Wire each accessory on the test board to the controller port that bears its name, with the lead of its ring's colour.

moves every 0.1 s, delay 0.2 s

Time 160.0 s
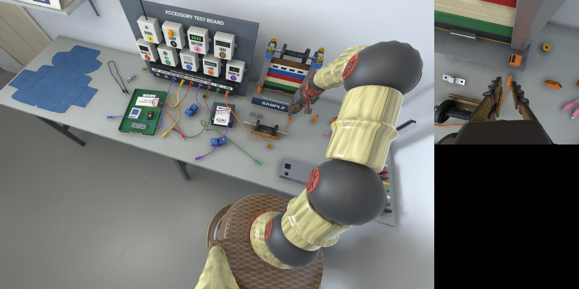C565 R603707397501598519600500494022e574565314

hold
hold
R501502498500504500500
R502507497500508500500
R503514495500513500500
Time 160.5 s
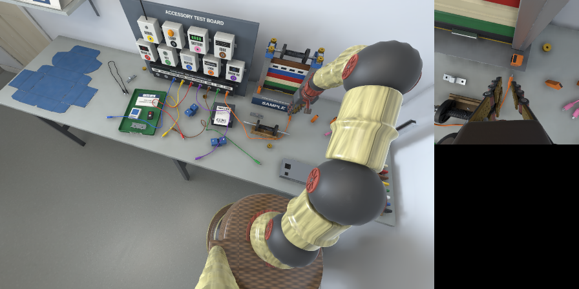C565 R602707397501598519600500494022e574565314

R504518495500516500500
R504521495500516500500
R503523496500513499500
R501522497500508499500
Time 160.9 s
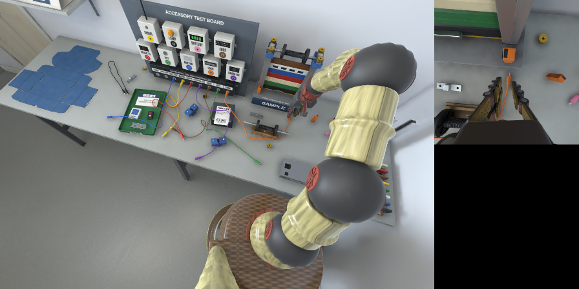C565 R603713395504598518597500477022e575567316

R500517498501503500500
R500509499
hold
hold
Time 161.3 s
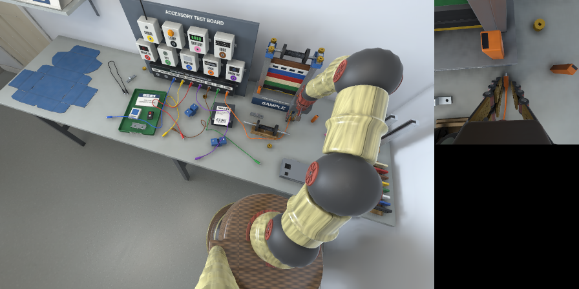C565 R604722394506598518594500465022e576573320

R500501499500500499478
hold
hold
hold
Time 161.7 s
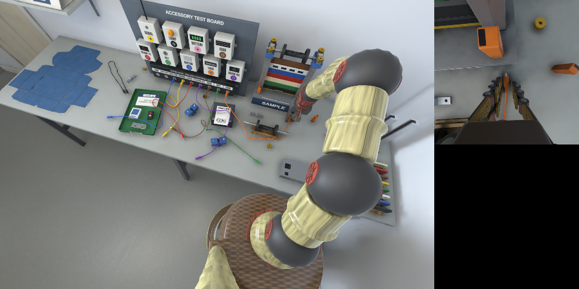C565 R604722395506598518594501465022e576573320

hold
hold
hold
hold
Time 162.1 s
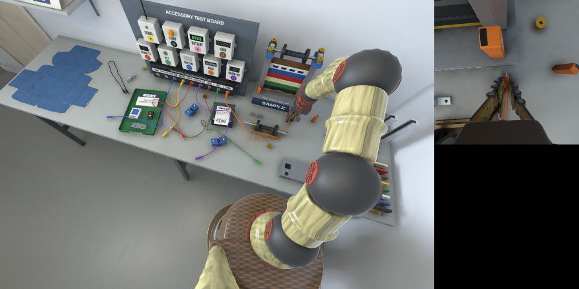C565 R604723395506598518594500465012e576573320

hold
hold
R504496493500502500500
R508491488500506500500
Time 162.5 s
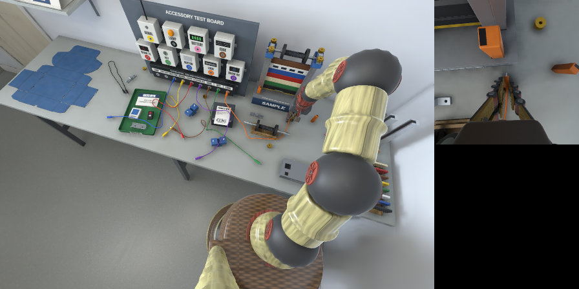C565 R604723395506598518594500465011e576573320

R512490485500513500500
R514493484500519500500
R515498483500523499500
R517498482500526499500
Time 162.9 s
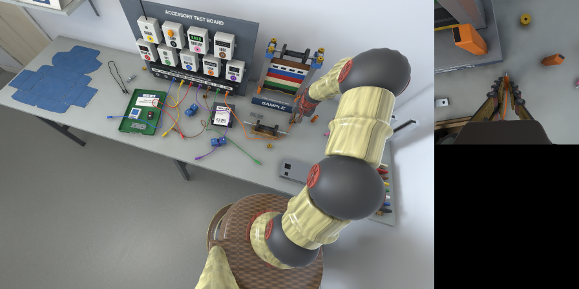C565 R607721391508598517590501456011e576571317

R516498479499527500500
R516497477499527500500
R514497475500527499500
R512497473500528499500
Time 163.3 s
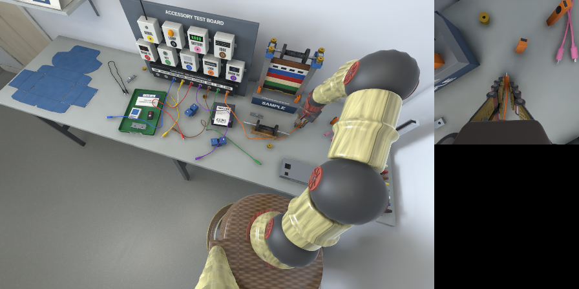C565 R615720382514598513565500424011e578569315

R510497469500528500500
R508497466499527500500
R506498461499527500500
R503497459500527500500
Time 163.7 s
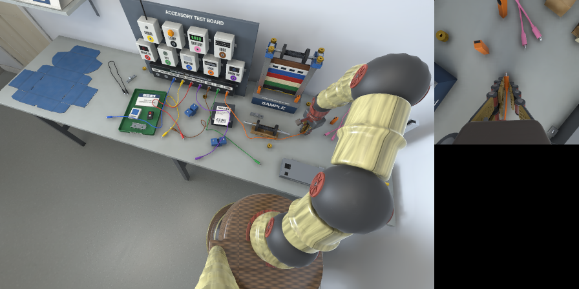C565 R620720370518598506531501405011e579568310

R501492457500527500500
R497485455499526500500
R488471458499520500500
R479458463499512499500e476471462
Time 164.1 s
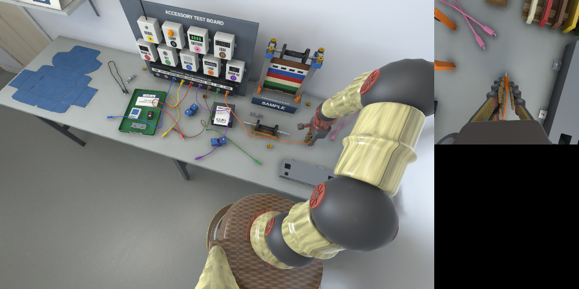C565 R621718353518598500493501400011e579564303

R470448471499503499500e468467458
R464444478499497499500e466468455
R460443488499493499500
R457446493498489499500
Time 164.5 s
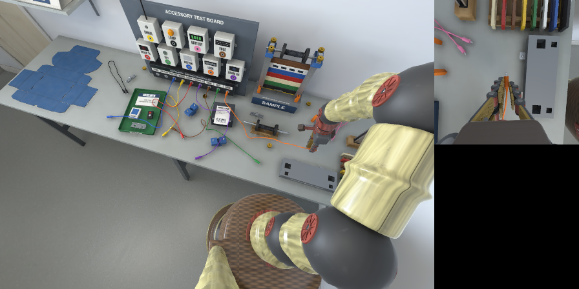C565 R612701340520598497479501402011e569552287

R454448500498485498500
R452449504499483497500
R450451508499482497500
R450452512499481498500
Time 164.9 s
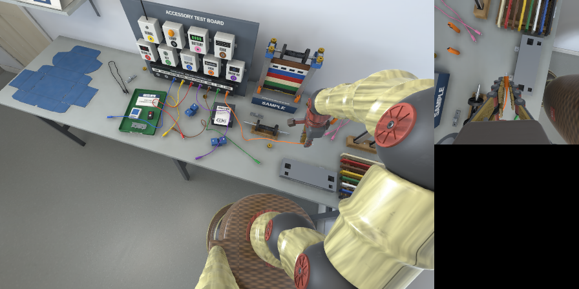C565 R597682338524597499492501400011e555541268

R450455518500481498500
R450458523500481498500
R449461528500481499500
R449463532500480499500
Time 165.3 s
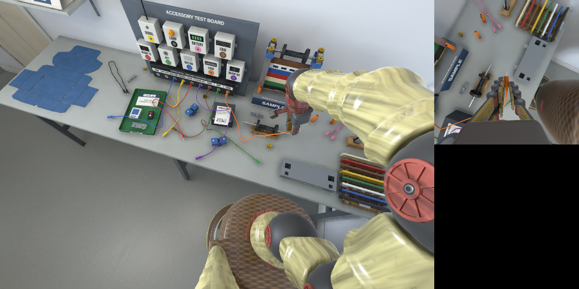C564 R574660344529595507521500402011e548535255

R450466535501481499500
R450469538501481500500
R449472541501481500500
R449476542501480500500
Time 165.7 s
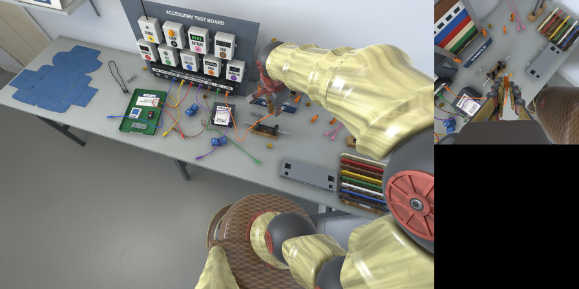C565 R556648356530595513543499409011e546533254

R447480542501480501500
R446484542500480501500
R446489543500480501500
R445494543500480502500
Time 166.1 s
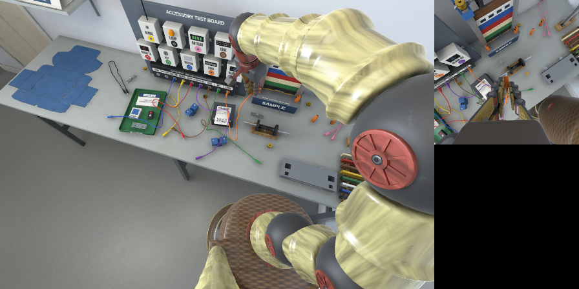C565 R535638373526594521565499424011e543533264

R445498543500481502500
R445501542499481502500
R446508542498482503500
R449517542498484503500
